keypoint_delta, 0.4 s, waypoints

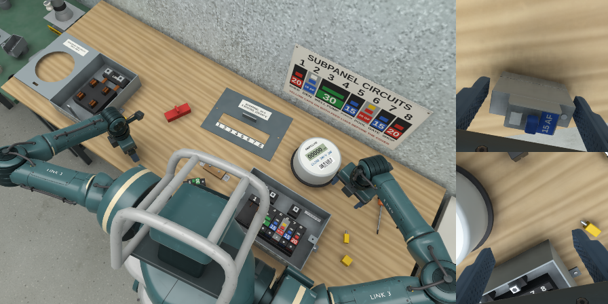R 382 1019 331, -1 100 0, 61 1 -79, 87. L -344 1121 531, 0 100 0, 54 0 -84, 92. Base. Camera 1977, 1 91 42, 100 -1 0

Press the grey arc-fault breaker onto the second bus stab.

R500500500 L500500500479500532521500468 B500500500
